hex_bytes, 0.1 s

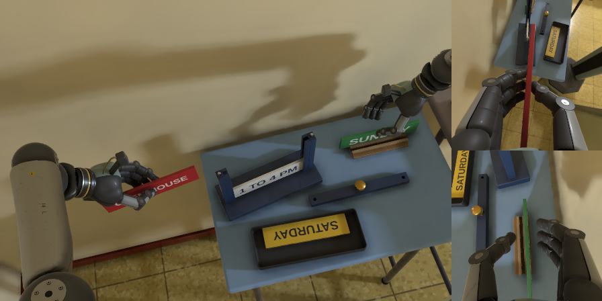R 282 1086 626, -56 82 -12, -20 0 98, 36, tips 0 -28 145, 23 25 147, 0 26 147, -23 26 147. L -279 919 397, 60 76 23, 36 -1 -93, 2, tips 0 13 145, 23 -7 146, 0 -7 146, -23 -7 146. Camera 1187, -10 88 46, 99 11 0

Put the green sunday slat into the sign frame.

7B1802879800800800C898008158008007E28008007E98008007E9800800800800800800800FFF800800800800800800800800800800800800
